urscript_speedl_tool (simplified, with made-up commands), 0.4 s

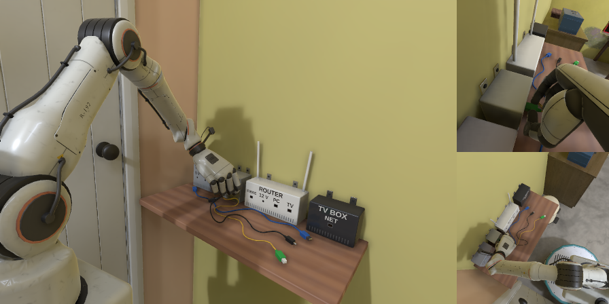R 19 372 885, 26 93 27, 71 1 -70, 1, tips 23 50 153, 26 83 156, 9 62 96, -14 60 83, -31 58 76. Base. Camera 1228, 1 23 97, 100 -5 0

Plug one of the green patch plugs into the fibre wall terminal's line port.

speedl(in_tool([-0.005, 0.003, -0.020, 0.00, 0.00, 0.00]), a=5)
rq_move(230)
set_thumb([0.000, -0.014, 0.004])
set_index([-0.002, 0.012, 0.004])
set_middle([0.000, 0.003, 0.008])
set_ring([0.000, -0.003, 0.011])
set_little([0.001, 0.002, 0.003])
set_base([0.000, 0.000, 0.000])
